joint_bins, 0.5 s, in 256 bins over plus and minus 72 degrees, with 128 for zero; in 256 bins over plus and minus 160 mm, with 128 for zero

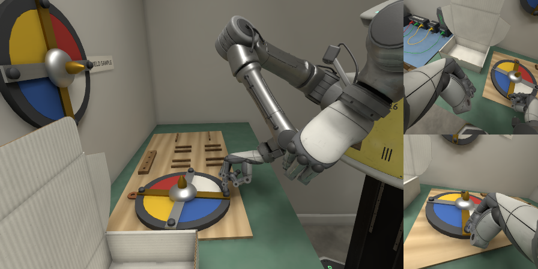R joints 118 29 -119 129 -124 88 3, 517 -108 57, 46 11 -88, 66 -71 25, 0, tips 22 48 87, 19 52 134, 6 47 80, -11 44 72. L joints 94 79 -68 125 -88 67 -73, 484 124 244, -7 -59 -80, -89 -33 32, 0, tips 22 -48 87, 19 -52 135, 6 -47 80, -11 -43 72. Torso joints 653. Base. Camera 747 447 452, -26 -90 -34, -96 29 -4

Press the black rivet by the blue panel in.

134 131 130 132 133 127 126 0 128 128 128 128 126 128 128 128 128 128 128 128 128 129 128 129 128 128 129 0 128 128 128 128 128 128 128 128 128 128 128 128 128 128 128 128
